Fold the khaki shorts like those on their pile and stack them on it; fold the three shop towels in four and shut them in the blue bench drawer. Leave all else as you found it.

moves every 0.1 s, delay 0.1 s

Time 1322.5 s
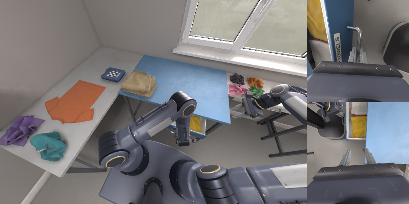C557 R626649322466594508522500597043e625571245 L557725314516588545472548416010e532599307

L503499519510499497500
L503499518510499497500
L503499518510499497500
L502499517510499497500
L502499516509499497500
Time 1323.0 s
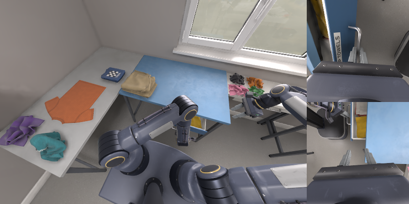C557 R626649322466594508522500597043e625571245 L560724323521578559475563426010e534603304

L502499516510499497500
L502499516510499498500
L501499515509499498500
L501499516509499497500
L501499516510499497500
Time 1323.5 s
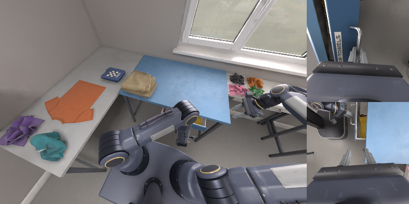C557 R626649322466594508522500597043e624571245 L563724330524566571479575437010e537608301

L501499516510499497500
L501499514510499497500
L501499514510499497500
L501499515510499497500
L500499515510499497500
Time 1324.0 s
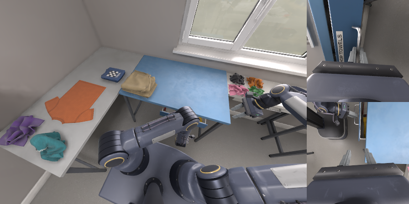C557 R626649322466594508522500597043e625571245 L565723338527551582484586452010e539616297

L500499515509499497500
L500499514506499498500
L500499514504499499500
L500499515
L500500515502499500500
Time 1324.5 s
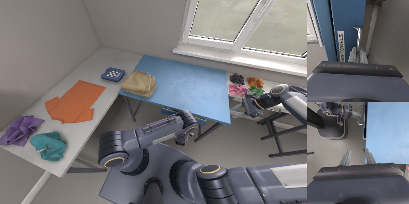C557 R625649322466594508522500597043e624571245 L567723345529542586487591461010e539621297

L500500514
L499500514
L499500514
L499500514
L499500514
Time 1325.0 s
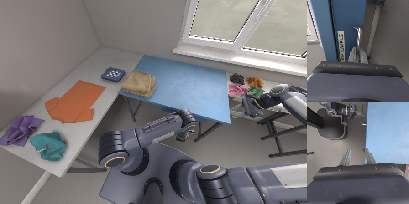C557 R625649322466594508522500597043e624570245 L570723352529540587487591462010e538622299

L499500514
L497500509
hold
hold
L496500503
L497500504
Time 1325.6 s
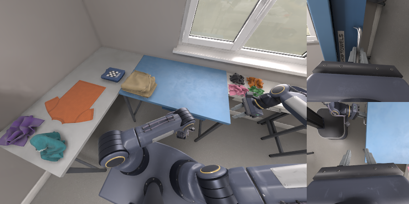C557 R625649322466594508522500597043e624570245 L571723355529540587487591462010e537622301

L498500504
L499500503
L500500503
L500500503
L500500502
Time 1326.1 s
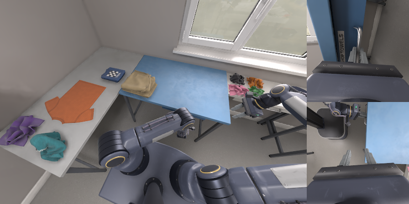C557 R626649322467594508522500597043e625571245 L572723357529540587487591462010e537623301

hold
hold
L500500501
L500500503
hold
L500500501
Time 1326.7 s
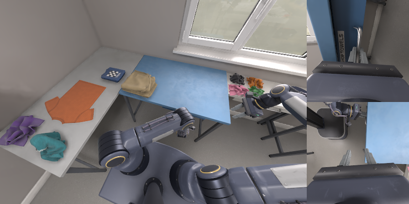C557 R626649322466594508522500597043e625571245 L572723358529540587487592462010e537623302

hold
hold
L500500501
L500500502
L500500502
hold
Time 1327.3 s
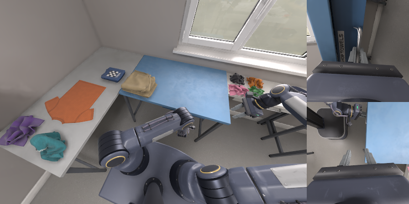C557 R626649322466594508522500597043e625571245 L572723359529540587487592462010e537623302

hold
hold
L500500501
L501500502
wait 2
L500500502500499500508
hold
L500500501500500500510
L500500501500500500506
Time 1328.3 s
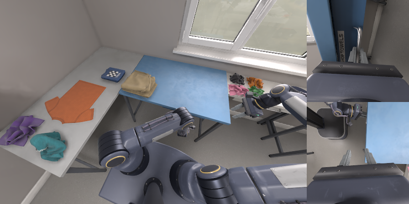C557 R626649322466594508522500597043e625571246 L573723359528540587487591462010e537623302

hold
hold
L499499499500500500505
hold
L499499499
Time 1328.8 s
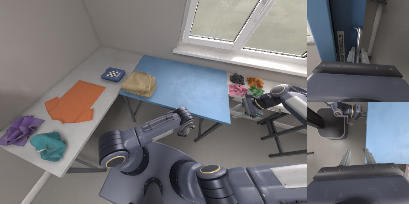C557 R626649322466594508522500597043e625571245 L573723359528541587487591462017e537624302

hold
L499499499500500500508
hold
L499499499
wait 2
L497497494
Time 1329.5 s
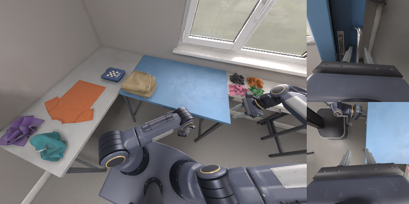C557 R626649322466594508522500597043e625570245 L573723359528541587487591461032e537623302

L496494489
L495493487
L495494487
L495494488
L495494488500500500505
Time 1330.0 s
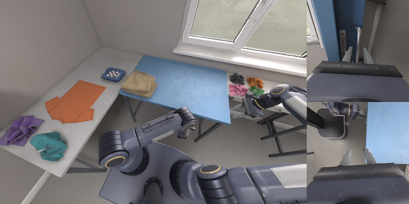C557 R626649322466594508522500597043e625571245 L571721354528541587487591461032e538620299

L495494488
L495494487499500500508
L495493487
L494493488499500500504
L494494488498499500500
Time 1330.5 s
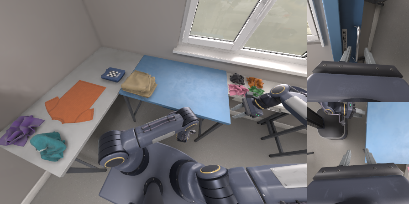C557 R626649322466594508522500597043e625571245 L569717347529542586487591460044e539615297

L494494489
L496496493499500500500
L498498497
hold
hold
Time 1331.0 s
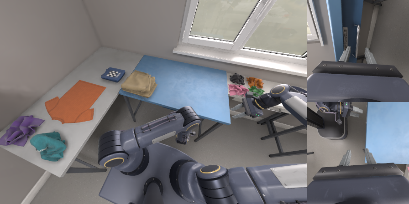C557 R626649322466594508522500597043e625571245 L567716344528544585487590458044e539612296

R499499499500500500505 L494493494497500501505
R498499498500500500508 L488486489493500502510
L485481488492500503500
R498498499500500500512 L484481490491500503516
R499499499 L483481491491500503500
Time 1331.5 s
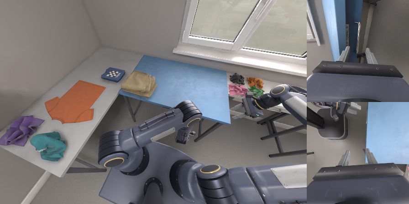C557 R625649321466594507522500597055e625570245 L561709339526554580483584448060e536600299

R499499499500500500504 L481481492490500503503
R499499498 L479480494489499503500
R498499498500500499504 L477478495488497503504
L474477497487496503500
R499499499500500500504 L471476498486495502505
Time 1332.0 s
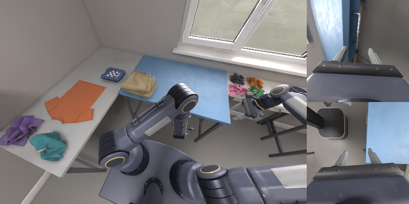C557 R625649321467594507522500597063e624570245 L552699336521569569481572433067e528584304

L469476500485493501500e464461511
R499499499500500500504 L467476501485492501503
L466475501485491500500
R498499499500500500504 L466476501485491500504
L467476502485492499500
